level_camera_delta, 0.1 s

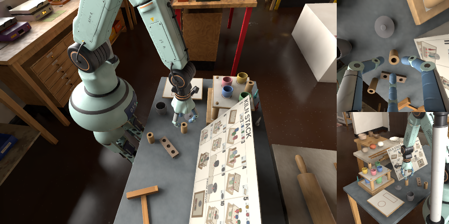R 14 615 473, 0 100 1, 33 1 -95, 46, tips 0 -31 147, 26 15 147, -27 16 147. Base. Camera 705, -7 76 65, 100 9 0

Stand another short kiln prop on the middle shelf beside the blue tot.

R501504500i500500500m500500500 B500500500
